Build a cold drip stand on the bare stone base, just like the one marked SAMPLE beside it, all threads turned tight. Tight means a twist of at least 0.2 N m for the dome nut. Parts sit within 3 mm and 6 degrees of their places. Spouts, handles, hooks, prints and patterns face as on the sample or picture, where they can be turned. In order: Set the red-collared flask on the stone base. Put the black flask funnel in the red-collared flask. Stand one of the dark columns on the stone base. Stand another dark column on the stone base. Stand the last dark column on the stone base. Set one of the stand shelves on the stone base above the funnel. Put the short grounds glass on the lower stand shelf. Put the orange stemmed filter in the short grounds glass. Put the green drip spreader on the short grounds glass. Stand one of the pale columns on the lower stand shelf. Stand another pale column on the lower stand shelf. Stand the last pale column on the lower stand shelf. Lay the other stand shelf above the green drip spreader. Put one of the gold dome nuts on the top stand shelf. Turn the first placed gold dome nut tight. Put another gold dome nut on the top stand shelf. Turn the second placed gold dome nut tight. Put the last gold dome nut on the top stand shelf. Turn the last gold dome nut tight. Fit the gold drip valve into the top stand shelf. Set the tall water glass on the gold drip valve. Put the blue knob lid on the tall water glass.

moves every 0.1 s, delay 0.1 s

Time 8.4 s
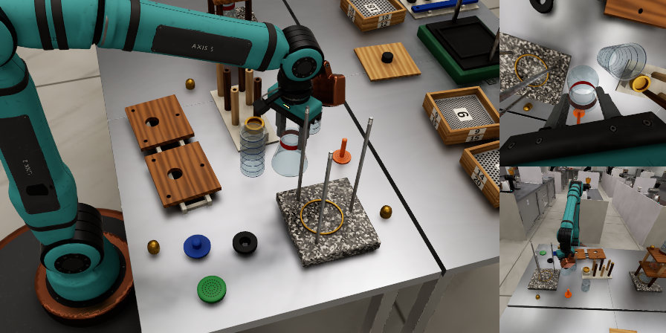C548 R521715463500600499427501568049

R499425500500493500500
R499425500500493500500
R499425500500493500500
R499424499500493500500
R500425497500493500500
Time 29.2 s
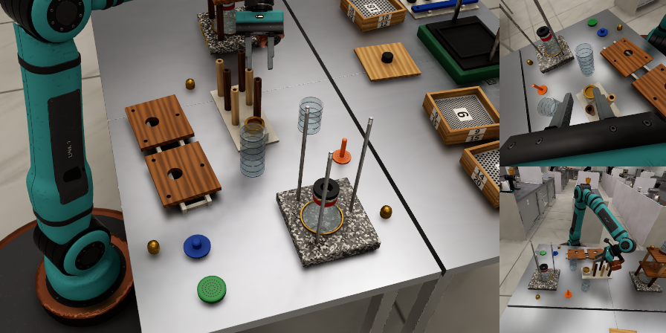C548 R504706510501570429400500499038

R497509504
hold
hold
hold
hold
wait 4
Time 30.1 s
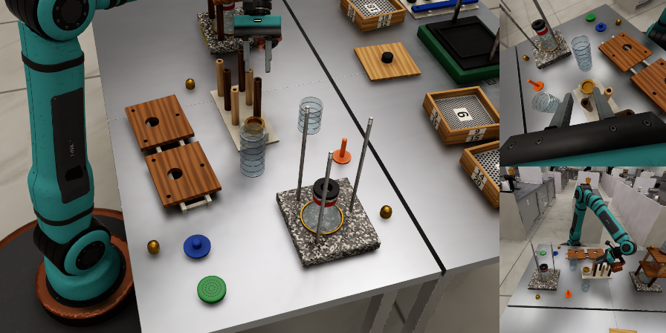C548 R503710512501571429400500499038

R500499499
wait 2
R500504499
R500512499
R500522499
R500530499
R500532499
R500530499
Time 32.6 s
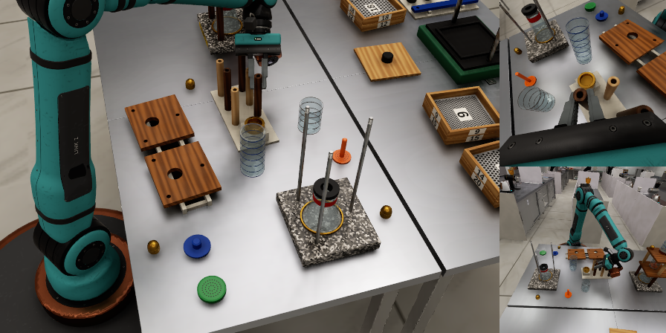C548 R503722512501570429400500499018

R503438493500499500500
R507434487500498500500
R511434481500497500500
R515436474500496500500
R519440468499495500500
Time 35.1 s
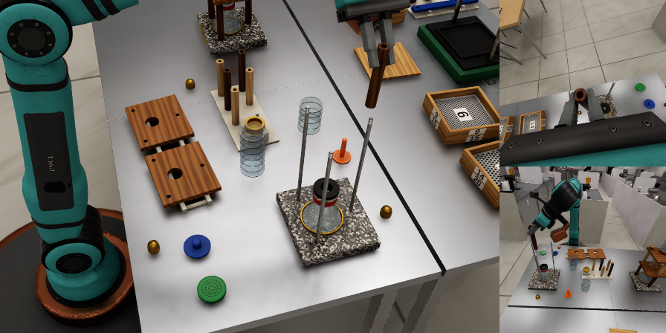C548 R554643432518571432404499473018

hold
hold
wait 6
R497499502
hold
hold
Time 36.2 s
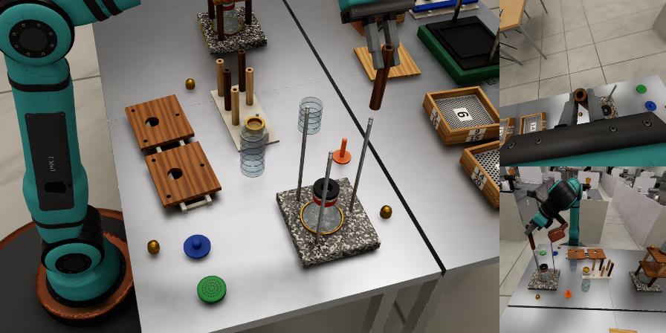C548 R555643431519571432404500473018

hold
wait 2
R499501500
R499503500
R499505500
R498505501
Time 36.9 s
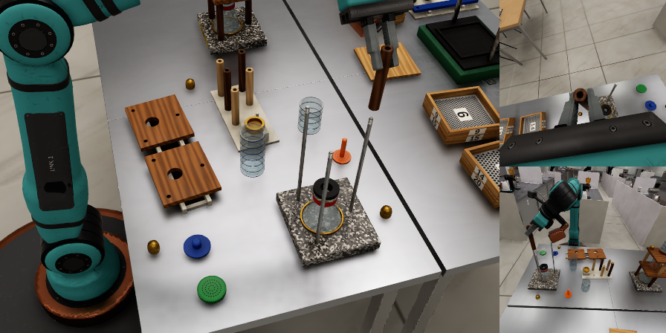C548 R555644431519571432404500473018

R498505501
R498506501
R498506500
R498506500
R498505500
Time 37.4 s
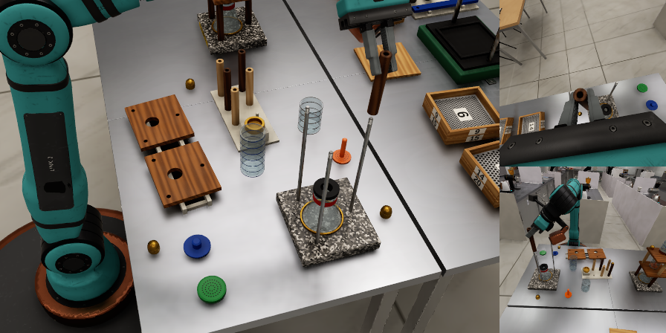C548 R554647431519571432404500473018

R499505501
R499505501
R499506500
R498506500
R498505500
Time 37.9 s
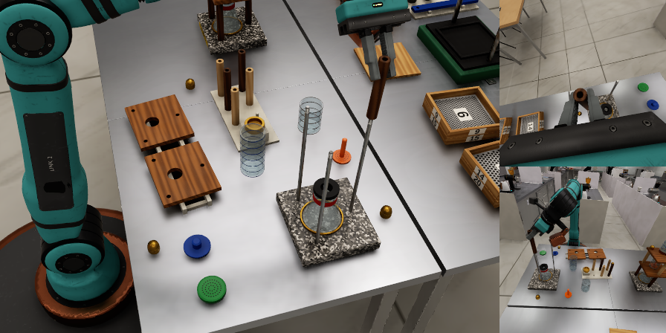C548 R554649432519571432404500473018

R498505500
R499503500
R499502500
hold
hold
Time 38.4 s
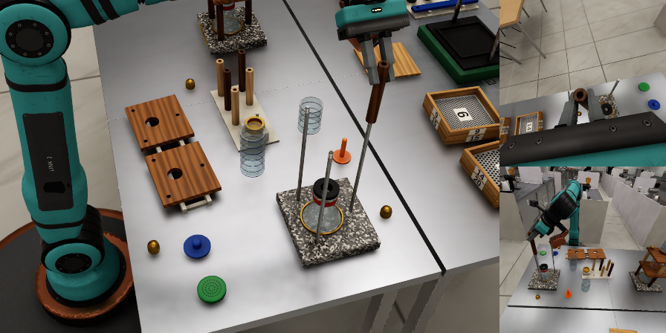C548 R555652431519571432404500473018

hold
R498506500
R498515500
R498530500
R499543501
R499554500
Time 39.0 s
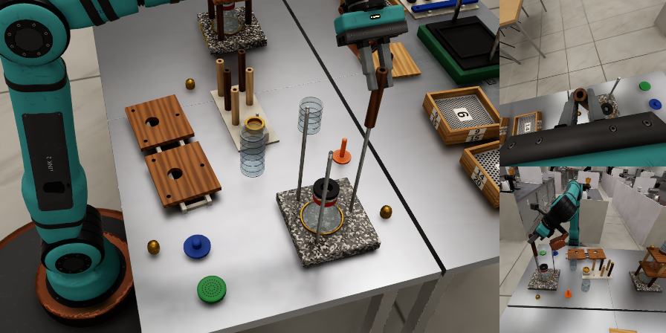C548 R554656431519571432404500473018

R499559500
R498562500
R498562500
R499563500
R499563500
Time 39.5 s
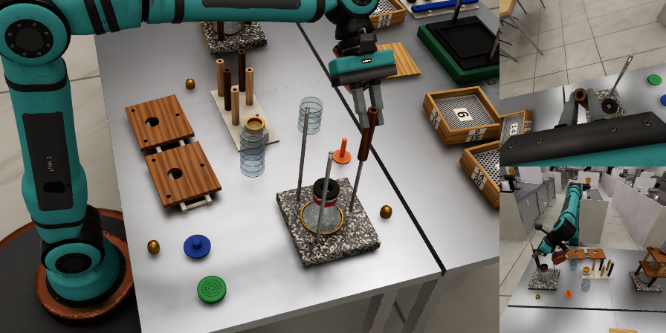C548 R554680432519570431404500473018

R499563500
R499562500
R499558500
R499552500
R499542500
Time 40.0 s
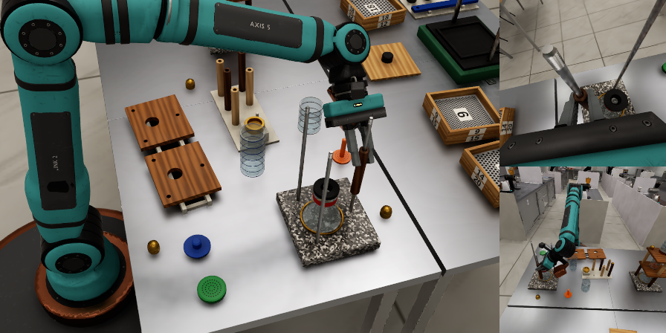C548 R555706432519570431404500473018

R499532500
R499521500
R499515500
R499508500
hold
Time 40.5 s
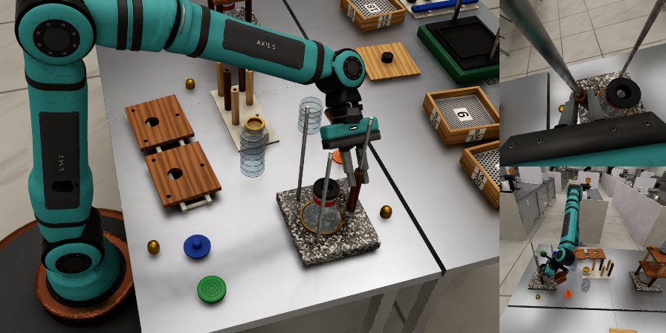C548 R554719432519571432404500473018

hold
R499499500500500500516
hold
hold
hold
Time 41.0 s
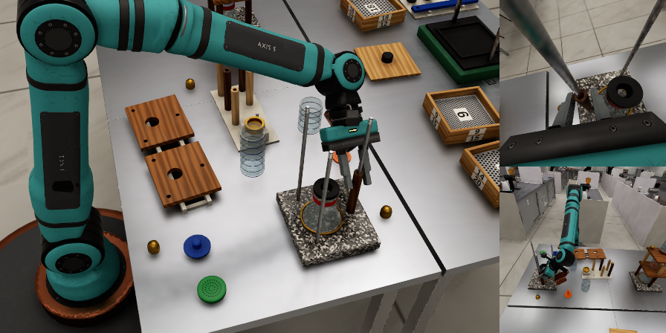C548 R555721432519571432404500473034

R498497500
R499491500
R499483500
R499469500
R498459501
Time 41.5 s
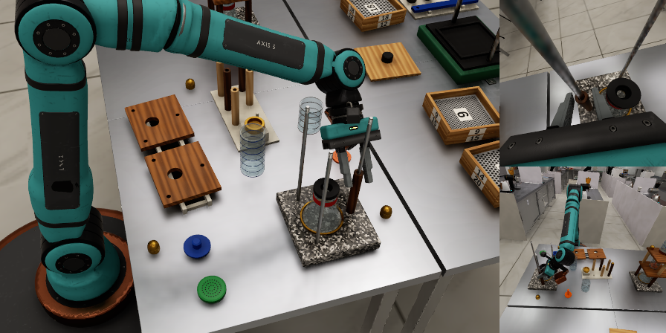C548 R555718432519571432404500473034

R494456505
R489459512500499499504
R479470525500497499500
R470480538500495500500
R462490548500494500500
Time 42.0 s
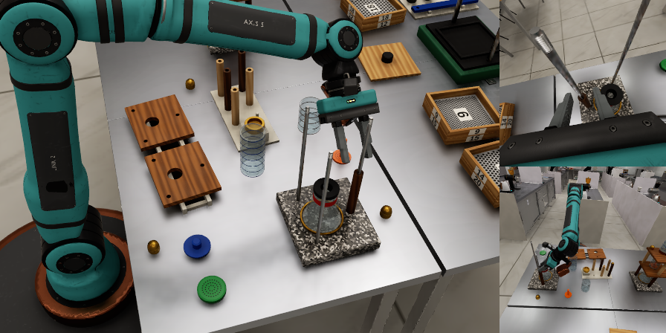C548 R551703436520571432404500472038

R458496553500493500500
R456500555500493500500
R455500555500492500500
R455501556500492500500
R456501556501492500500
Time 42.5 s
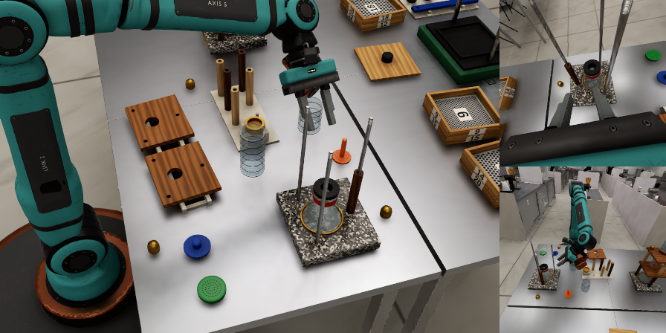C548 R534702458527570434408500462038

R456501556501493500500
R456502556501493500500
R456502556500493500500
R455501556500493500500
R455501555
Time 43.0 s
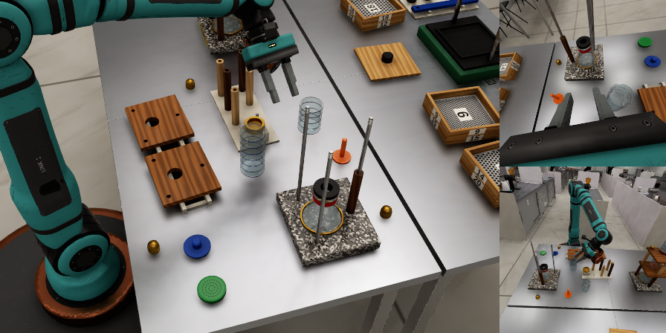C548 R517702481535570438412501452038

R455502555
R455502555501499501500
R455502555
R455503554
R457504552
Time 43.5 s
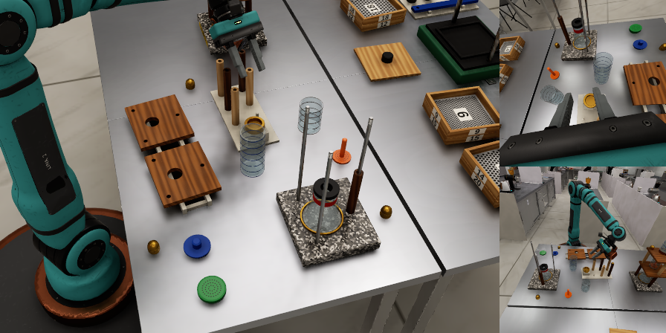C548 R499703504537570439414500449038

R463509546
R470514537
R480517524
R488516513
R495511505
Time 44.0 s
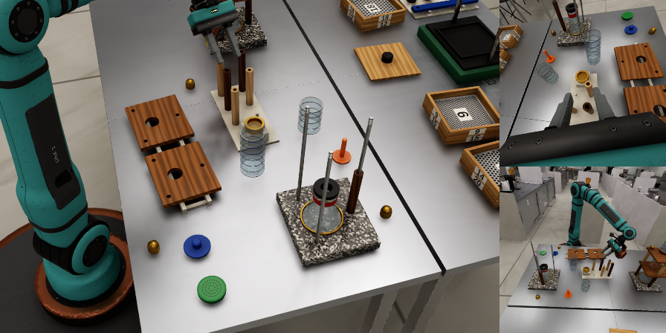C548 R486708521536570439414500449038

R498505501
hold
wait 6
R501499498
hold
hold
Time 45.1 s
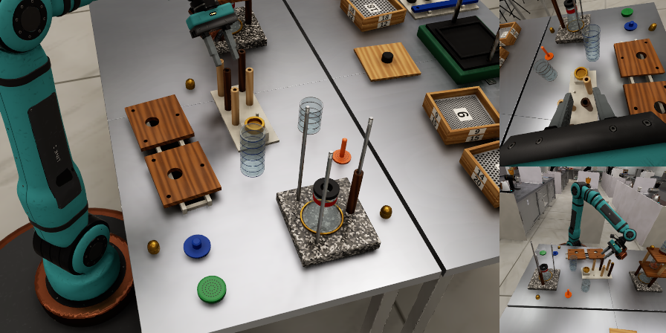C548 R485710521536571439414500449038

hold
hold
R500505499
R500512499
R500523499
R500530499
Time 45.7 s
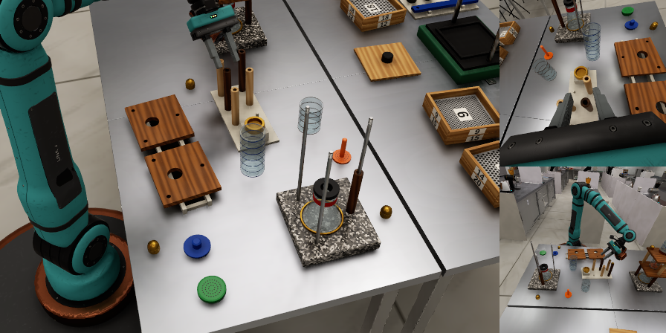C548 R485712521536571439414500449038

R500532499
R500529499
R500522499500500500500
R500515499
R500508499
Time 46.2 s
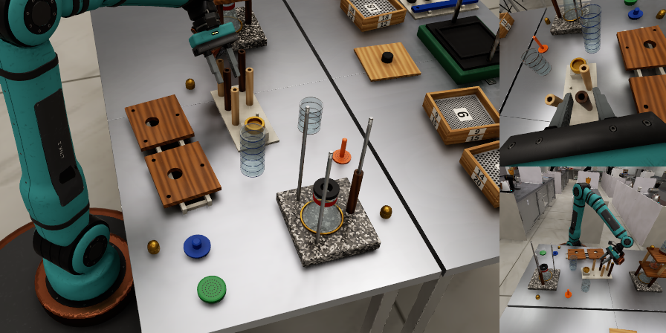C548 R485724521536570439414500449038

R500503499
hold
hold
hold
R499499499500500500471
hold
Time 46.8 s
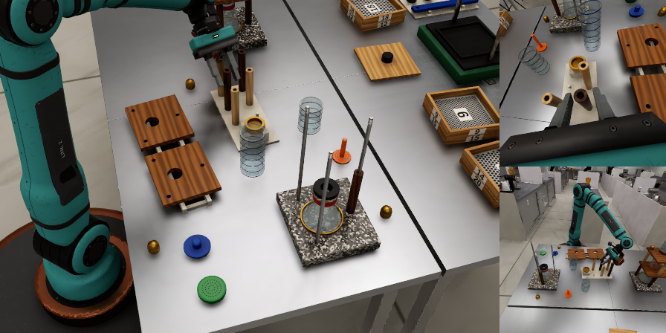C548 R486726521536571439414500449038

hold
hold
R500495499
R500487499
R500473499
R500457498
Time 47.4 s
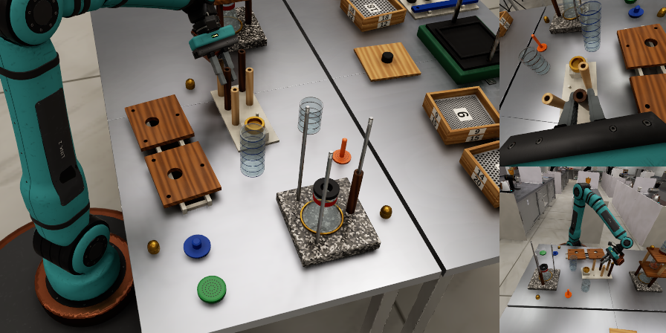C548 R485725521536570439414500449018

R501443495500501500500
R504433490500502500500
R507430484500503500500
R511431476500504500500
R514434469500505500500
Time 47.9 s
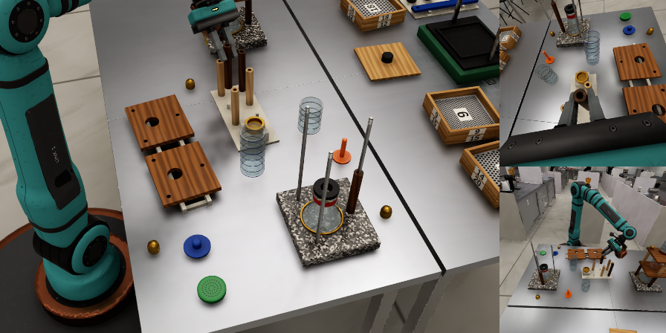C548 R487703519535571439413500450018

R518439461499505500500
R521444455499505499500
R523450450499505499500
R525455446500505499500
R527460443500505500500
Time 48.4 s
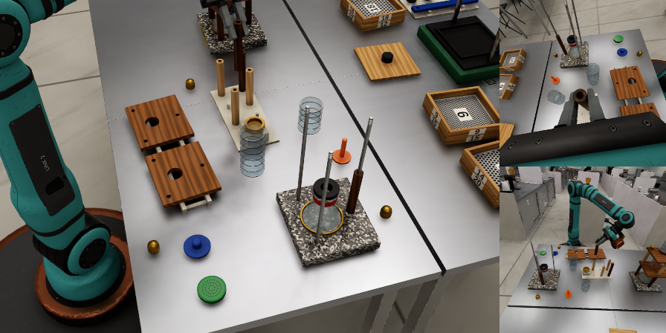C548 R494679504531571437410500457018

R529463441500505500500
R529466439499506500500
R529467439499506499500
R529468438499505499500
R530469439499505499500
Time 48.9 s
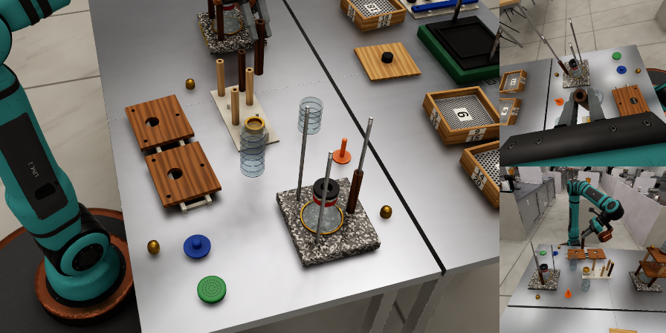C548 R505664480525571435407500464018

R530469439499505499500
R530469440499505500500
R530469440500504500500
R528471444500504500500
R524475450
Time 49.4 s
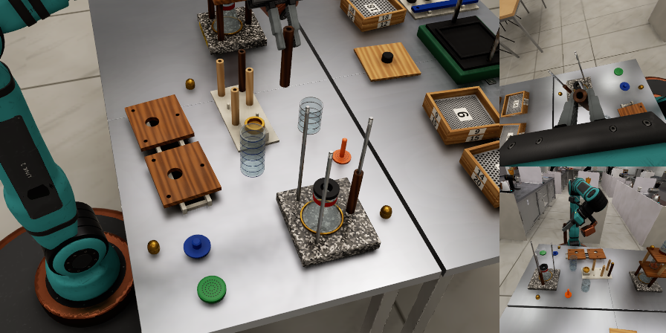C548 R518651455520571433404500471018

R519480460499502499500
R514484471
R509490481
hold
hold
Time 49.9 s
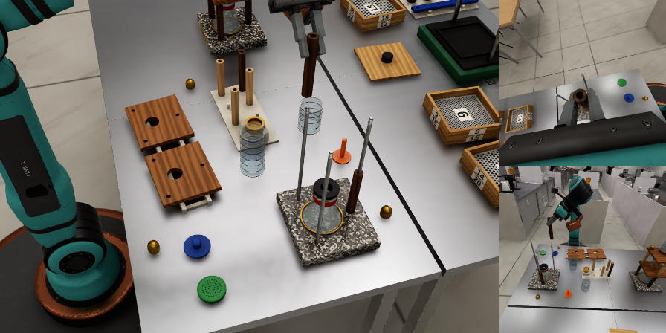C548 R525643439519571432404500474018

hold
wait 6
R498498501
hold
hold
hold
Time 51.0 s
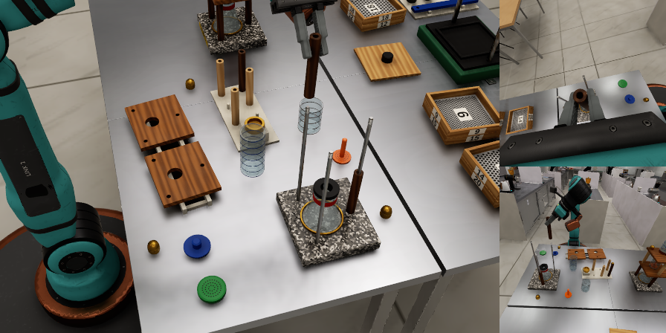C548 R526643439519571432404500473018

hold
R499500500
R499502500
R499504500
R498505500
R498506500
R498506500
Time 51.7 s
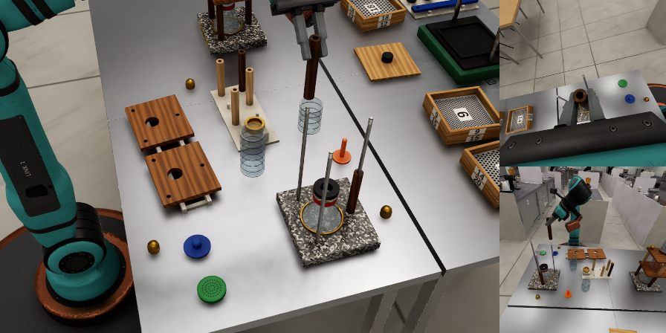C548 R526644439519571432404500473018

R499506500
R499506500
R499506500
R499505500
R498505500
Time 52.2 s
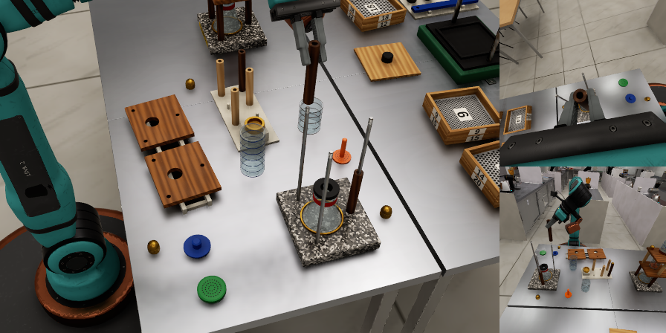C548 R526647439519571432404500473018

R498505500
R498506499
R499506499
R499506499
R499505500
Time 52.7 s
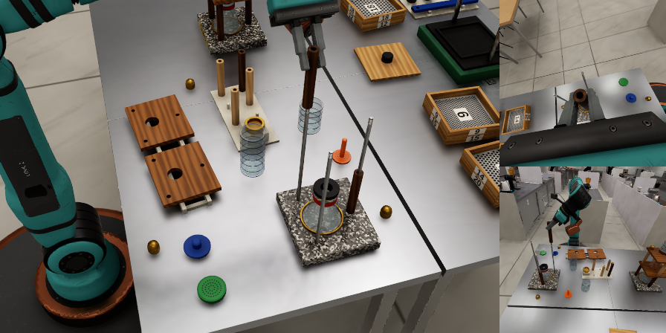C548 R526650439519571432404500473018

R499504500
hold
hold
hold
hold
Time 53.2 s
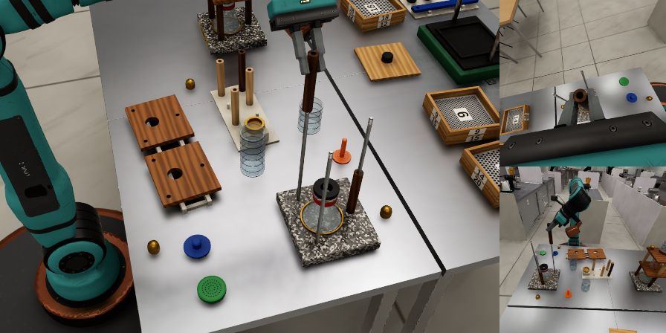C548 R526652439519571432404500473018

R499506500
R499515500
R499531500
R499544500
R499554500
R498559500
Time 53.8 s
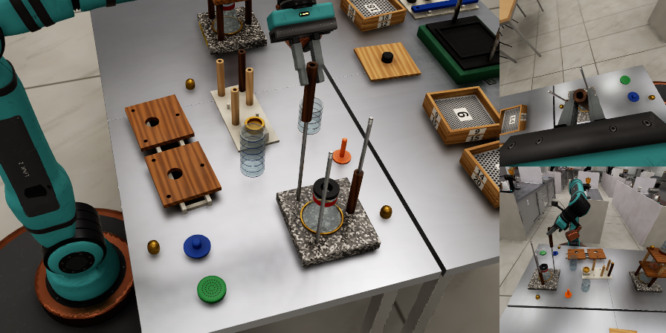C548 R526660439519571432404500473018

R498561500
R498562500
R499563500
R499563500
R499563500
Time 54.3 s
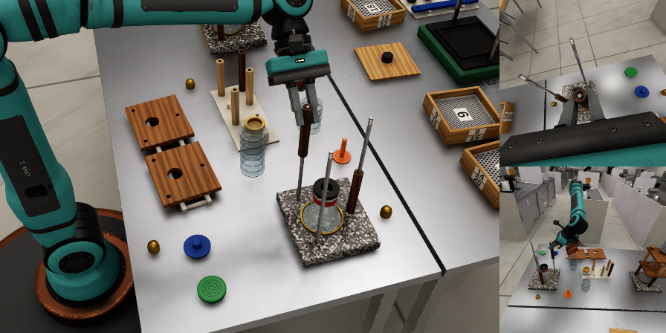C548 R526686439519570432404500474018

R499562500
R499558500
R498552500
R498541500
R499531500
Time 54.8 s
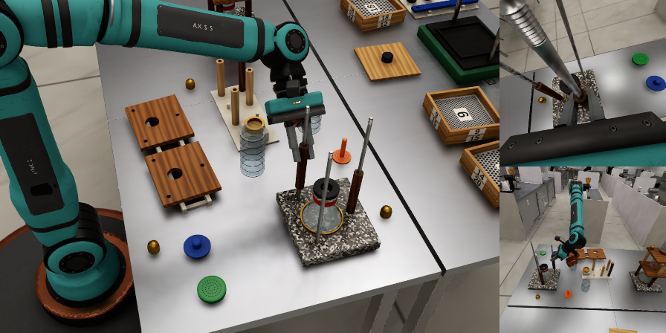C548 R526711439519570432404500474018

R499522500
R499515500
hold
R499503500
hold
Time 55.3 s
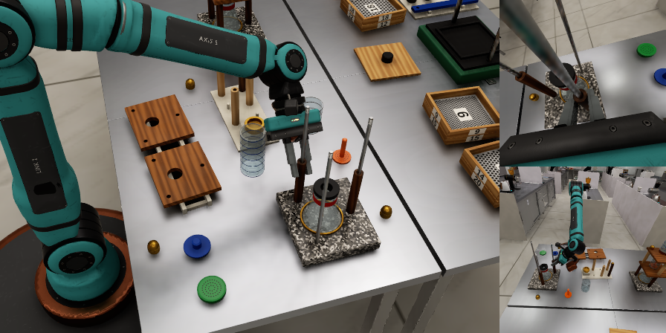C548 R526721439519571432404500473018

hold
R499499500500500500516
hold
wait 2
R499495500
R499487500
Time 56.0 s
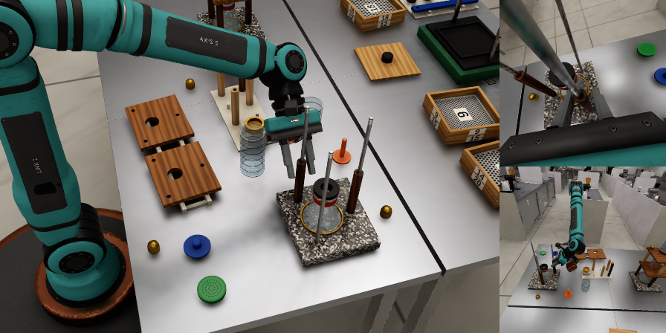C548 R526721439519571432404500473034

R499474500
R499458500
R497450505500498500504
R495449514500496500500
R491459527500491500500
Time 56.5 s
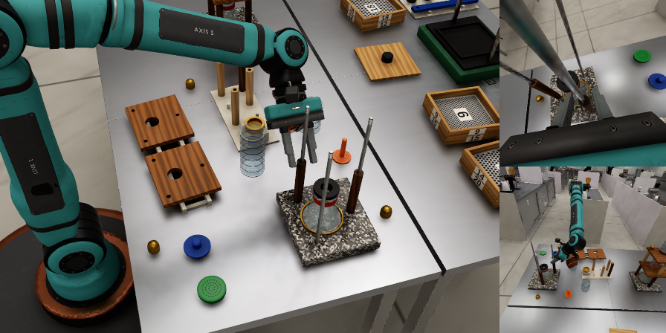C548 R526710439519571432404500473038

R488470541500484500500
R485482549500479500500
R484491553500475500500
R485497552500474500500
R485501552500474500500
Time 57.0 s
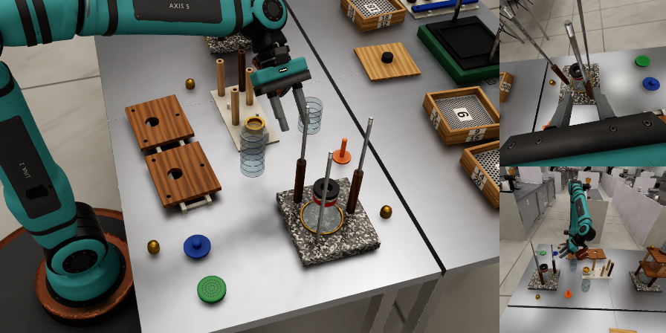C548 R521698455533571438412500453038

R485504552500474500500
R485506552500474500500
R485507552501474500500
R485507552501474500500
R484508553501474500500
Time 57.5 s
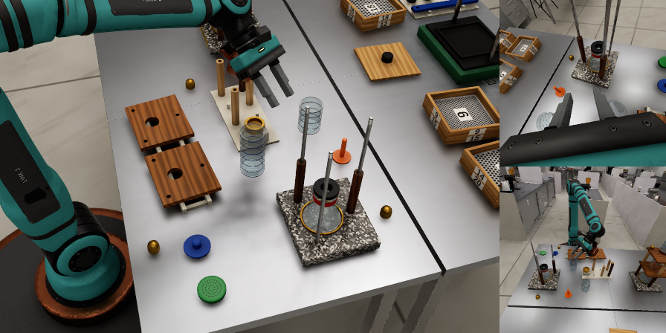C548 R516700476553570453435499424038

R484508553501474500500
R484508553501474500500
R483508553501474500500
R483509553500474500500
R483508553500474500500
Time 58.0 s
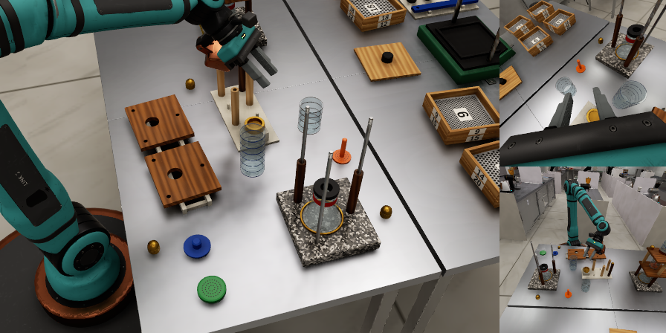C548 R510703498567571475466500406038

R483508553500474500500
R482508553501473500500
R481509554501473500500
R481509555501474501500
R481509555500477501500
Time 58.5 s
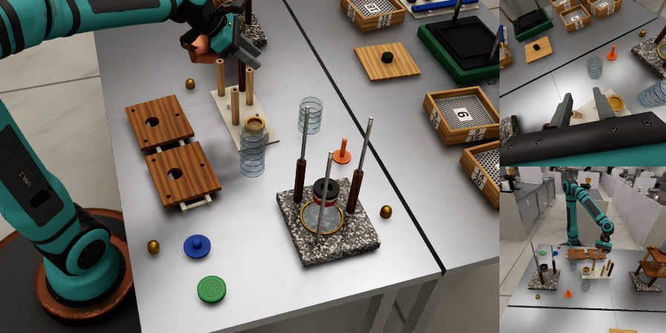C548 R503706520571570501502500400038

R481508553500481501500
R483507545501487500500
R487505534501492500500
R492504521
R496501511
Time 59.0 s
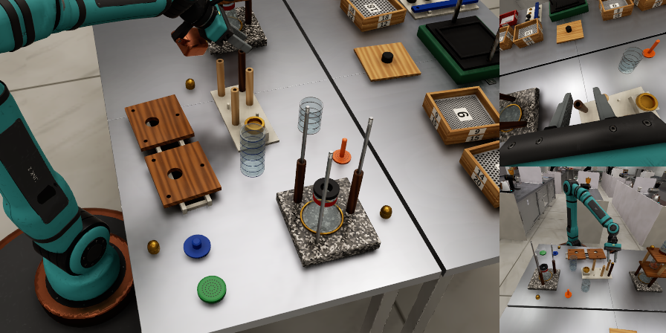C548 R496710540568571518526500403038

R498500504
hold
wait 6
R500499498
hold
hold
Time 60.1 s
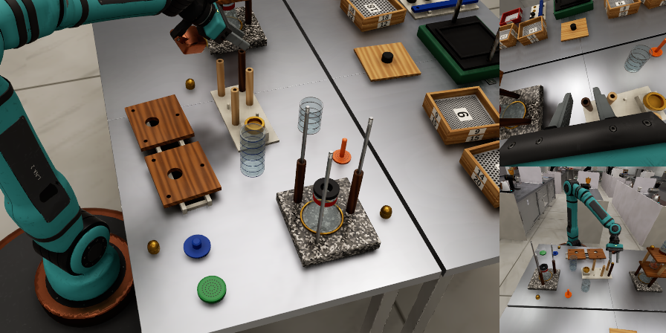C548 R495710543568571519527500404038

hold
hold
R500504499
R500511500
R500522500
R500530500
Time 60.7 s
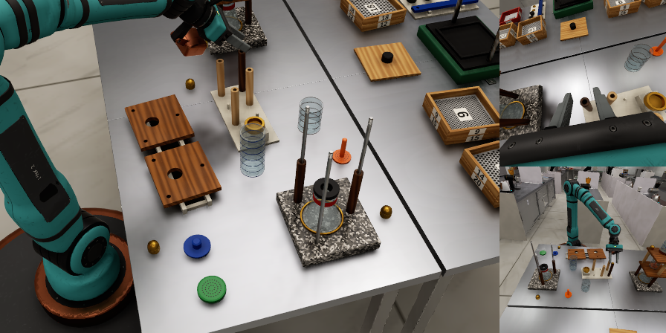C548 R495712543568571519527500404038

R499532499
R499529499
R499522499
R499515499
R500508499
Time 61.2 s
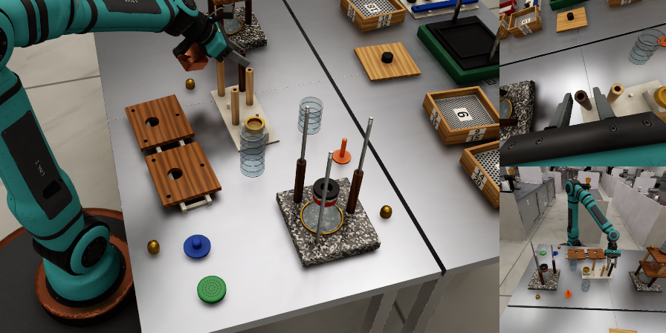C548 R495724543568571519527500404038

hold
R500500499
hold
hold
R499499500500500500471
hold
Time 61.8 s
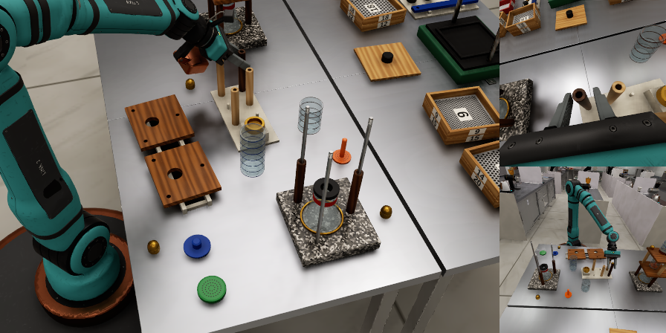C548 R495726543568571519527500404036

hold
hold
R500495499
R500487499
R500473498
R500458498
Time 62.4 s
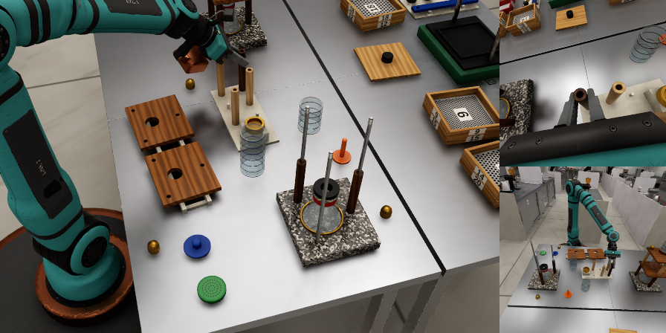C548 R495725543568571519527500404019

R501444495
R502435492
R504431484
R507432476500501500500
R510435467500503500500
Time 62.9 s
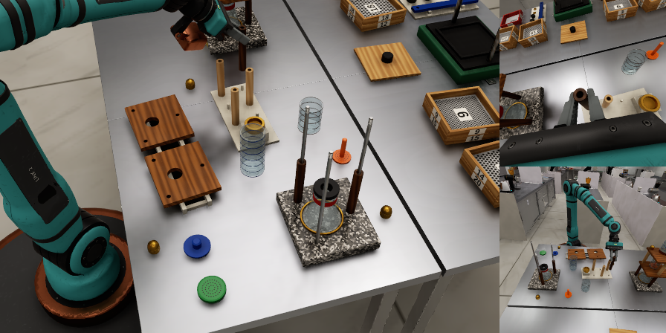C548 R496704541568571519527500404019

R513440459500506499500
R515445452500508499500
R516451446500511499500
R517457441500512500500
R519461437500513500500
